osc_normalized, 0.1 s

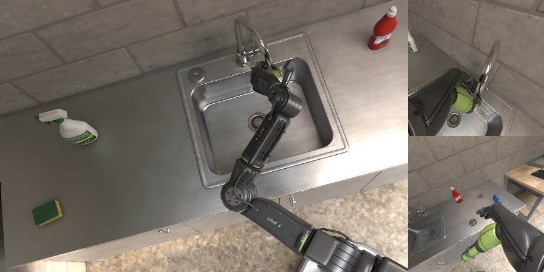R 445 -66 1299, -16 73 -66, 99 9 -13, 96, tips 15 -12 123, 21 106 124, 4 106 125, -13 107 122, -28 104 102. L 466 661 1159, 73 12 -67, 19 -98 3, 17, tips 12 -32 123, 21 -63 125, 3 -64 125, -12 -60 122, -28 -62 109. Camera -67 350 2363, 18 29 -94, 52 -84 -16

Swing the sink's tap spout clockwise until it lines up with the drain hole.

[0.004, -0.004, -0.001, 0.000, 0.000, 0.000, -1.00, 0.000, 0.000, 0.000, 0.000, 0.000, 0.000, 0.000, 0.000, 0.000, 0.000, 0.000, 0.000, 0.000, 0.000, 0.000, -0.071, 0.044, 0.000, 0.006, -0.002, -0.065, 0.95, 0.006, -0.001, 0.000, 0.000, 0.000, 0.000, 0.000, 0.000, 0.000, 0.000, 0.000, 0.000, 0.000, 0.000, 0.000]
